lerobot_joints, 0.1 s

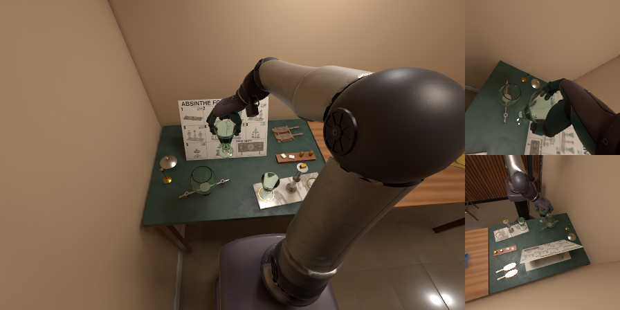R joints 1 11 5 101 40 62 -89, 467 136 341, 0 1 -100, 26 97 1, 60, tips 15 9 124, 24 85 126, 6 84 125, -10 42 57, -22 41 51. Torso joints 778. Base. Camera 16 148 796, 61 -5 -79, -8 -100 0
{"j1.pos": 1.1, "j2.pos": 10.8, "j3.pos": 4.6, "j4.pos": 100.9, "j5.pos": 39.8, "j6.pos": 61.8, "j7.pos": -89.3, "grip.pos": 62, "thumb_x.pos": 15.1, "thumb_y.pos": 9.2, "thumb_z.pos": 124.3, "index_x.pos": 24.0, "index_y.pos": 84.5, "index_z.pos": 125.7, "middle_x.pos": 6.3, "middle_y.pos": 83.9, "middle_z.pos": 125.5, "ring_x.pos": -9.9, "ring_y.pos": 42.1, "ring_z.pos": 56.6, "little_x.pos": -21.8, "little_y.pos": 41.0, "little_z.pos": 51.3, "t1.pos": 777.8, "forward.pos": 0.0, "left.pos": 0.0, "turn_left.pos": 0.0}

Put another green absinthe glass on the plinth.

{"j1.pos": 6.6, "j2.pos": 7.9, "j3.pos": 0.3, "j4.pos": 102.1, "j5.pos": 40.1, "j6.pos": 63.4, "j7.pos": -88.5, "grip.pos": 47, "thumb_x.pos": 16.1, "thumb_y.pos": 22.8, "thumb_z.pos": 123.5, "index_x.pos": 23.4, "index_y.pos": 77.2, "index_z.pos": 125.6, "middle_x.pos": 6.2, "middle_y.pos": 75.9, "middle_z.pos": 124.3, "ring_x.pos": -10.1, "ring_y.pos": 41.4, "ring_z.pos": 56.8, "little_x.pos": -21.1, "little_y.pos": 40.2, "little_z.pos": 52.0, "t1.pos": 777.9, "forward.pos": 0.2, "left.pos": 0.1, "turn_left.pos": 0.0}
